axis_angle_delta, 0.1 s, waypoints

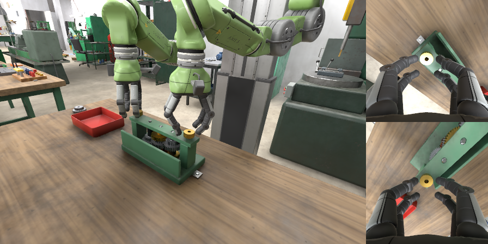R 519 -117 965, 0 0 -100, 72 69 0, 34, tips 19 -25 147, 18 26 147, -18 25 146, -18 -24 146. L 497 78 966, 0 0 -100, 72 -70 0, 34, tips 18 25 147, 18 -25 146, -18 -24 146, -18 24 146. Base. Camera 832 311 1176, -72 -54 -44, -61 79 3

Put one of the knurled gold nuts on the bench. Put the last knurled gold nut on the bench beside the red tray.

right position: -1.5 -0.4 0.0; rotation: -0.01 0.00 -1.00 52.6; gripper: 3.5; thumb: 0.0 -0.1 -0.1; index: 0.0 0.0 0.0; middle: 0.0 0.0 0.0; ring: 0.0 0.0 0.0
left position: -0.4 1.5 0.0; rotation: 0.00 0.00 -1.00 53.0; gripper: 3.5; thumb: 0.0 0.0 0.0; index: 0.0 0.0 0.0; middle: 0.0 0.0 0.0; ring: 0.0 0.0 0.0
base: 0.1 0.0 0.0
